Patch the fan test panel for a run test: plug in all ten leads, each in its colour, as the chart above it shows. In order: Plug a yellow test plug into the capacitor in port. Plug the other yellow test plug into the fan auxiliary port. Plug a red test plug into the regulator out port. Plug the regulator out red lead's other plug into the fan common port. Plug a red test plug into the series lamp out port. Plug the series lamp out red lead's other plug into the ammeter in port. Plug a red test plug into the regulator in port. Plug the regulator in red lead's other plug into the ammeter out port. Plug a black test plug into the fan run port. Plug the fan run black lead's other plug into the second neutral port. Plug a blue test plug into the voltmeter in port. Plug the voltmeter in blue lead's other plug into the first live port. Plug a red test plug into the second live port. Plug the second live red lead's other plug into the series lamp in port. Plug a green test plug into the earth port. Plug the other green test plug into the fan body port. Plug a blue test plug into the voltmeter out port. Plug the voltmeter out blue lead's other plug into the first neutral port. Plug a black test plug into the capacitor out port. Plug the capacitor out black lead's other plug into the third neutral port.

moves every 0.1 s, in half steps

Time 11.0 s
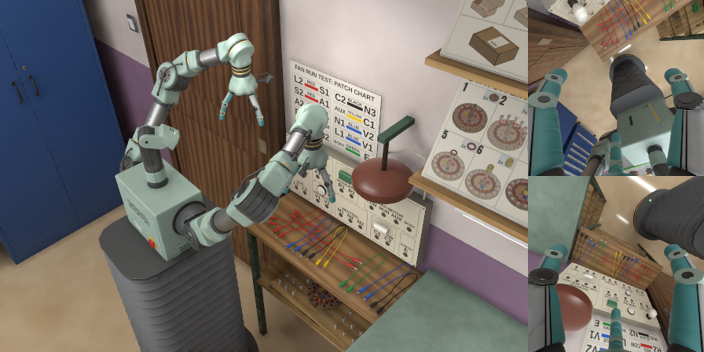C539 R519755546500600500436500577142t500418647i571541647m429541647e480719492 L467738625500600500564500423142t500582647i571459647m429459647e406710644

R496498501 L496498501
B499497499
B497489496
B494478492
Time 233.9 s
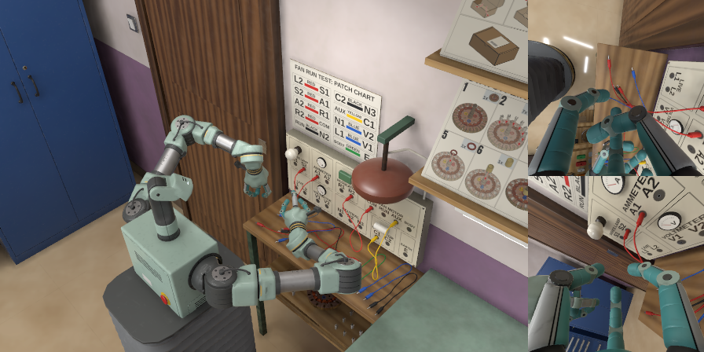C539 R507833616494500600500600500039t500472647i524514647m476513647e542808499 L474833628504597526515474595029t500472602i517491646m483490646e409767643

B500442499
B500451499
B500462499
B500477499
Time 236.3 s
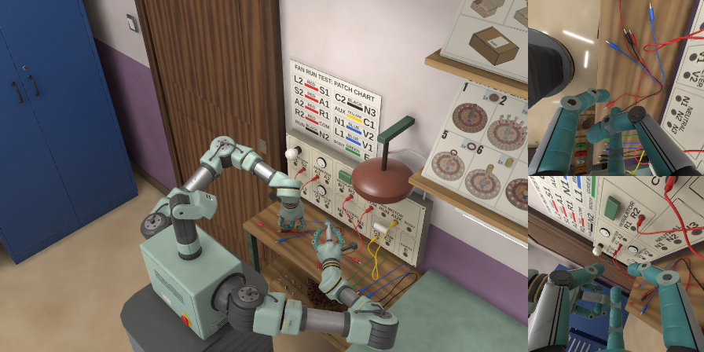C539 R534834575500490600499600510039t500472647i524514647m476513647e557813455 L505846595504597526515474595029t500472602i517491646m483490646e446775618

R570512340510492500500 L591592388
R568514347506488498500 L586600400
R559510365503486497500 L572608427
R547508391500486497500 L558614454
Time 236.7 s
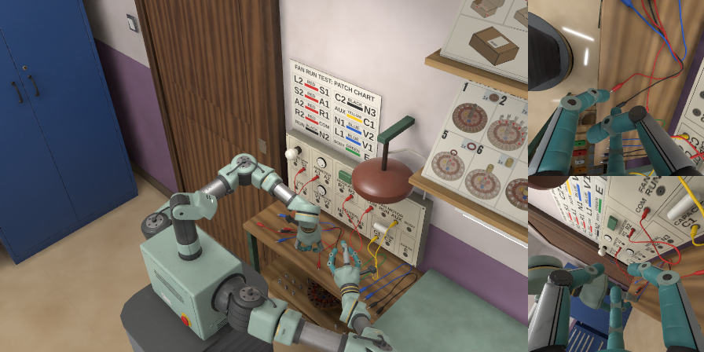C539 R546836552496486599499599514039t500472647i524514647m476513647e551810432 L519861579503597526515474595029t500472602i517491646m483490646e462787606

R528504427 L539604481
R514502460 L523584496
R503500482500496500500 L511552504
hold
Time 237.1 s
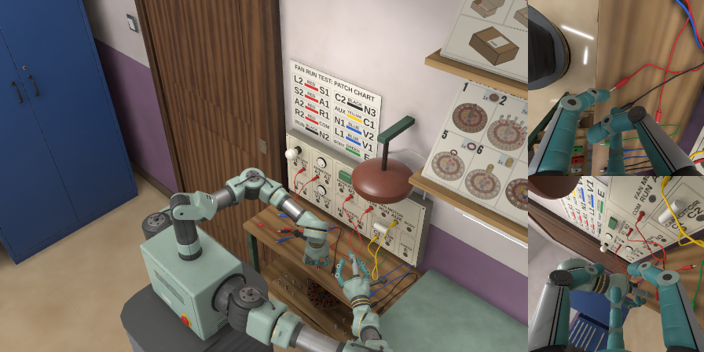C539 R550837543491486599499599514039t500472647i524514647m476513647e548808425 L524875577503597526515474595029t500472602i517491646m483490646e467797601

L501508502
hold
hold
hold
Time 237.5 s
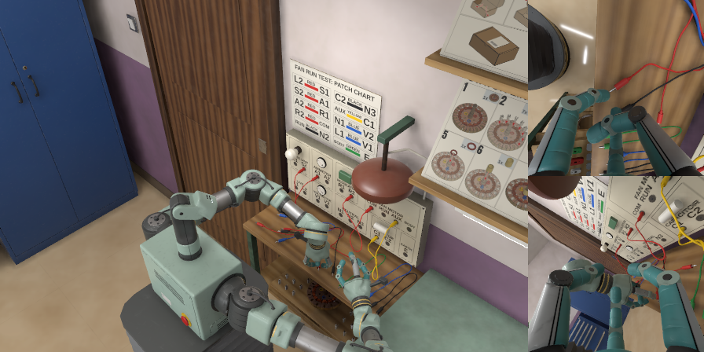C539 R550837542491486599499599514039t500472647i524514647m476513647e548808425 L525877577504597526515474595029t500472602i517491646m483490646e467798601

hold
hold
R497496503 L496496501
R495496504 L494496502
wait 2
